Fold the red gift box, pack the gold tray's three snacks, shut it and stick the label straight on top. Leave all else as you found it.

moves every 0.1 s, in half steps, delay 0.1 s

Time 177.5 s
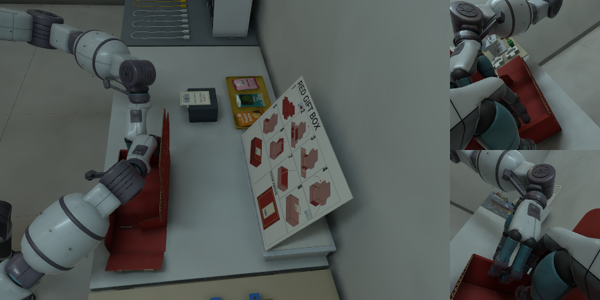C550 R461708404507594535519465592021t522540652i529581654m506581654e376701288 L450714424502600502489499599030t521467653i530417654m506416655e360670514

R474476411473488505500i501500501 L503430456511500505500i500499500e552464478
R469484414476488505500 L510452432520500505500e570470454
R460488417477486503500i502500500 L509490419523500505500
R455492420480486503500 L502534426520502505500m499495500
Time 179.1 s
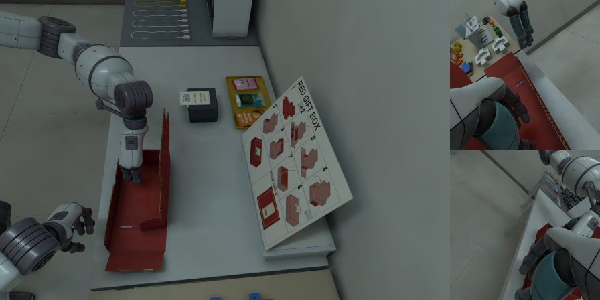C550 R427714343518598500496500600026t521535653i530581655m506581654e347679237 L450720406499598521492479598031t521468654i530416654m505416654e375670499

hold
hold
R499500499
L496498499
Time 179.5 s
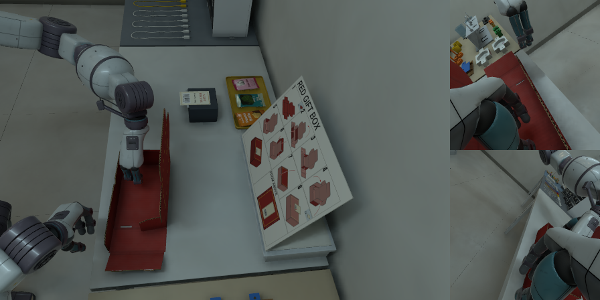C550 R427714343517599500496500600026t521535653i530581655m506581654e347679237 L451720406499598521492479598031t521468654i530416654m505416654e375670499

R499502499 L496498499
hold
L499500499
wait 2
R503514500 L500536500500498500500
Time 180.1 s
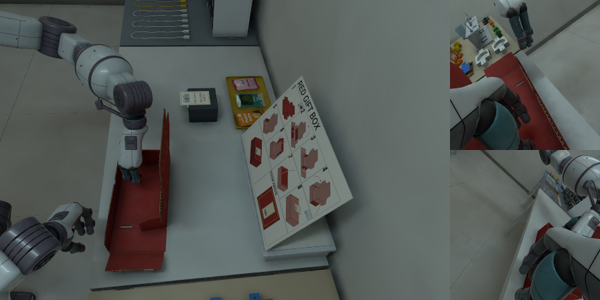C550 R427714343517599500496501600026t521535653i530581655m506581654e347679237 L450720406499598521492479598031t521468654i530416654m505416654e375670500

R504530499500498500500 L500568503500496500500
R506536497 L499572501
R507534498501498499500 L501550501e493514496
R508542500501498496500 L499528499e497504500
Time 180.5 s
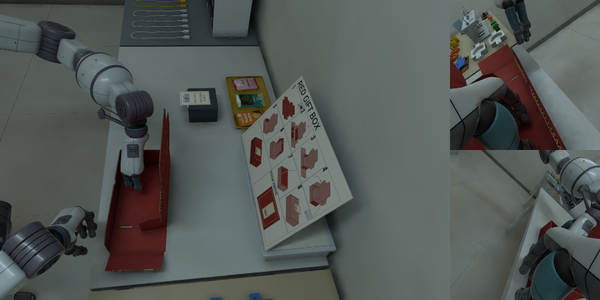C550 R428720343517599501495500600026t521535653i530581655m506581654e346681238 L450731406498598520490479597031t521468654i530417654m505416654e373674498

R511550500501498493500
R524536501500500492500 Li500496502
R538514501500500492500 Li500495502
R545504505500500494500 Li500494502m501498501
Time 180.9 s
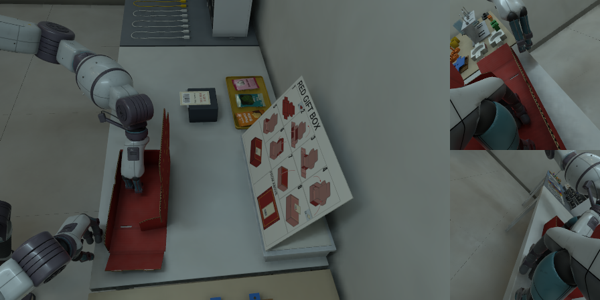C550 R432728343522598501494500600026t521535653i530581655m506581654e345684240 L450732405498598519490481598028t521468654i530420653m505418654e373674498

R550502509 Li500493502
R553500515500500503500
R554498519499500507500m499500500 Li500492503m500498502
R553498532497502517500 Li501491503m500497502
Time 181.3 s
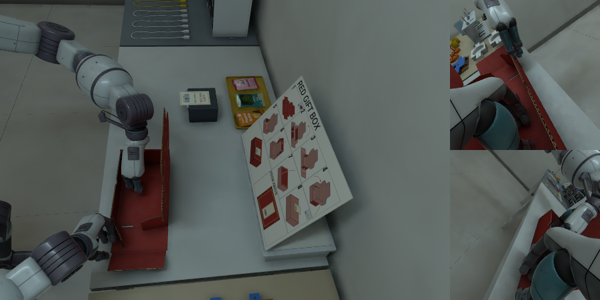C550 R441728345523597502493500600025t521535653i530581655m507580654e351686245 L450732405499598519490481598028t521468654i529420653m506417654e373674498

R549500542498502526500 Li501488503
R541502553500502528500m499504501 Li501486503
R528506560505500527500m499507502 L497518500501500501500i501484503m499494502
R512510565505500518500m499509502 Li501483503
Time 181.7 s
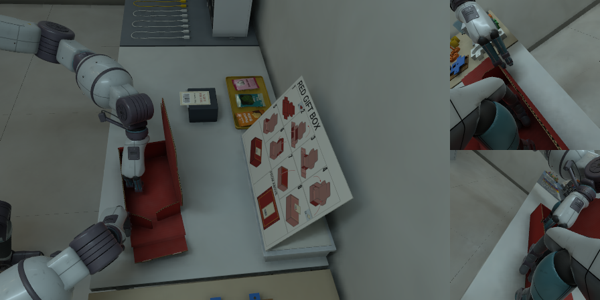C550 R451728353505600504494496600022t521535653i530581655m506574653e367690260 L450732406499598520490480597026t521467654i530423653m506419654e373674499

R500510566503500508500m500511502 Li501481503m499493502
R493510562499500510500m500514502 Li501479503m499492502
R491504552495498514500m500515502 Li501478504m499491503
R503478520493498504500m499517503 Li501476503m499491503
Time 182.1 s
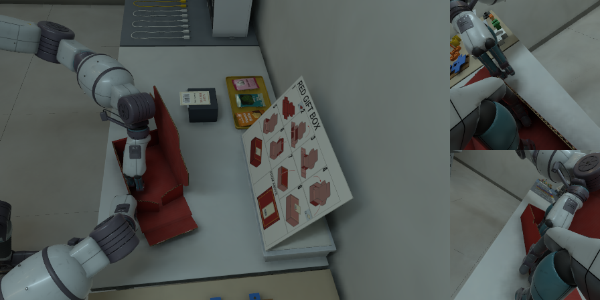C550 R451729363498599510495490599022t521535653i530581655m506573653e369693266 L451732407497598519489481598026t521467654i530423653m506419653e372674499

R517448488496498493500m499518503 L494516492i501475503m500491503
R522426466500498492500m499515502 Li501474503m500490503
R520430450506500497500 Li501476503
R516444435511500500500m500497500
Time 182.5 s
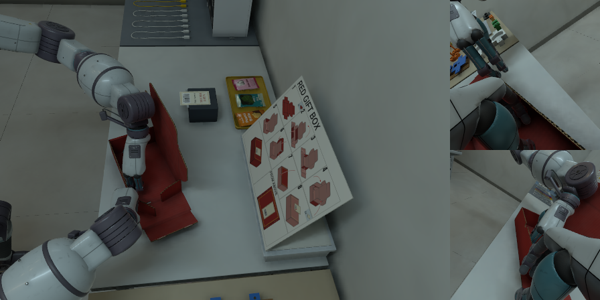C550 R453719362499599510494490599030t521535653i530581655m505590656e372690264 L450731407498598519489481598031t521467654i530417654m506415655e372674499

R510458426517500503500m500491499
R501476415521500504500m501490499 Li500481502m500497502
R494492408523500502500 Li500482502m500498502
R491502405526500502500
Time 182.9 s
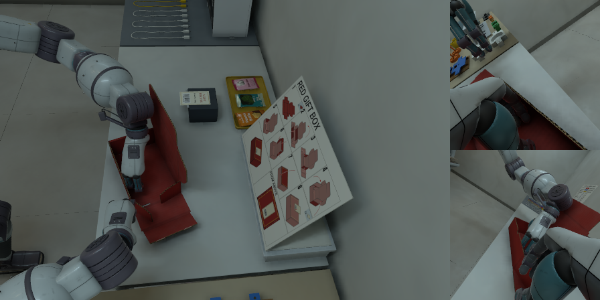C550 R455709346499598522494478597027t521535653i530581655m505584655e367686255 L450731406498598519490481598034t521467654i530415655m506413655e372674499

R490506412524500504500m500499500 Lm500499501
R495506445514500503500 Li500483502
R501504482 Lm500500501
R503504500 Li499484502m499500500
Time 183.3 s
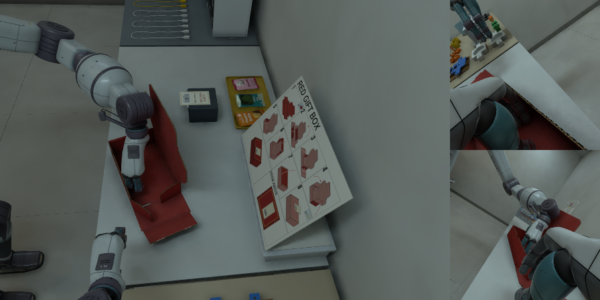C550 R452708330498593537494463593026t521535653i530581655m506581655e357687248 L450731406498598519490481598033t521468654i530415655m506414656e372674499

Lm500501500
hold
hold
R504504499 Li500485502m500501500
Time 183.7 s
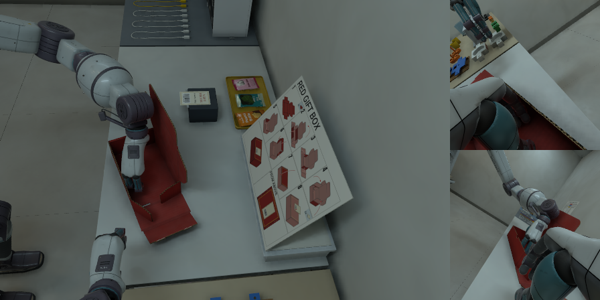C550 R452709330498593537494463593026t521535653i530581655m506581655e357686248 L450731406498598519490481598032t521468654i530415655m506415655e372674499

R506504500
R506504500 Lm500501499
hold
hold
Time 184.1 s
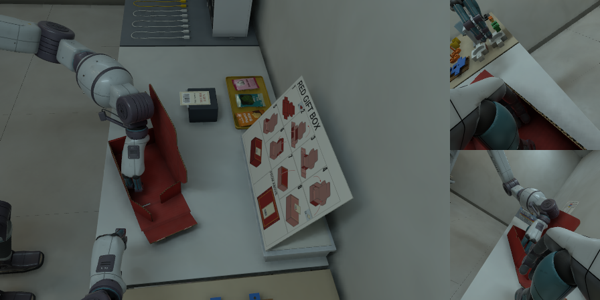C550 R453709330498593537494463593026t521535653i530581655m506581655e357687249 L450731406498598519490481598032t521468654i530415655m506416655e373674499

R541500526490496499500 L499520501i500485502
R580498552480494498500 L499518501i500486502
R597496566474492498500 L501516501
R596498565472494498500
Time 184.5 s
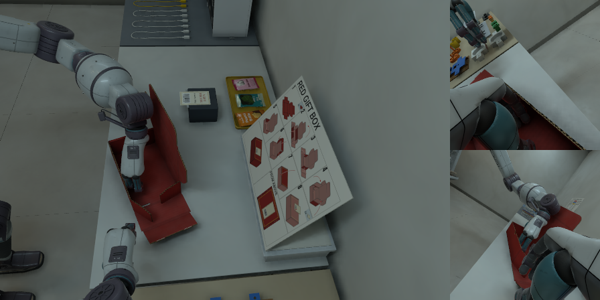C550 R463709337498596529491471595026t521535653i530581655m506581655e373684259 L450731406498598519490481598032t521468654i530415655m506416654e373674499

R593496562473494496500 L499514501
R592496561474494495500 Li500488501
R592502561476494496500
R592508563479496496500
